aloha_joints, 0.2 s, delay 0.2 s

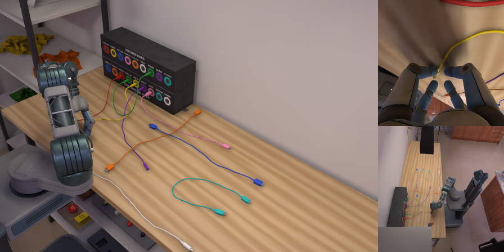R joints 65 -128 54 66 59 87 71, 352 120 28, -18 -45 -88, 43 -83 34, 29, tips 0 -24 157, 23 0 157, 0 24 157, -23 0 157. Torso joints 576. Base. Camera -324 -940 1026, 63 48 -62, 64 -77 5
[1.137, -2.239, 0.946, 1.154, 1.033, 1.521, 1.238, 0.18, 0.000, -0.024, 0.157, 0.023, 0.000, 0.157, 0.000, 0.024, 0.157, -0.023, 0.000, 0.157, 0.576, 0.000, 0.000, 0.000]

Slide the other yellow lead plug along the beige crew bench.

[1.076, -2.193, 0.887, 1.208, 1.050, 1.529, 1.233, 0.19, 0.000, -0.025, 0.158, 0.024, 0.000, 0.157, 0.000, 0.025, 0.157, -0.024, 0.000, 0.157, 0.576, 0.000, 0.000, 0.000]
